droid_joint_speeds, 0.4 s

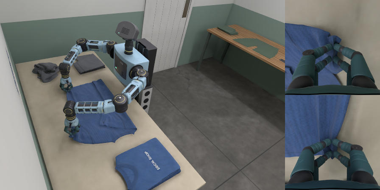R joints 79 53 -93 99 79 -77 47, 492 -238 29, 5 0 -100, 100 2 5, 0, tips 19 -9 129, 19 6 128, -19 8 129, -19 -7 128. L joints 80 35 -87 66 -97 83 5, 591 238 50, 3 0 -100, 89 -45 2, 0, tips 19 9 128, 19 -6 127, -19 -8 128, -19 8 128. Torso joints 659. Base. Camera 769 1155 1148, -48 -60 -64, -84 54 12

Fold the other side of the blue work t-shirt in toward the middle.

[0.03, 0.17, 0.02, 0.32, -0.15, 0.02, 0.18, 1.00, 0.000, 0.000, 0.000, 0.000, 0.000, 0.000, 0.000, 0.000, 0.000, 0.000, 0.000, 0.000, 0.11, 0.34, 0.06, 0.64, -0.02, 0.11, 0.53, 1.00, 0.000, 0.000, 0.000, 0.000, 0.000, 0.000, 0.000, 0.000, 0.000, 0.000, 0.000, 0.000, 0.000, 0.000, 0.000, 0.000]
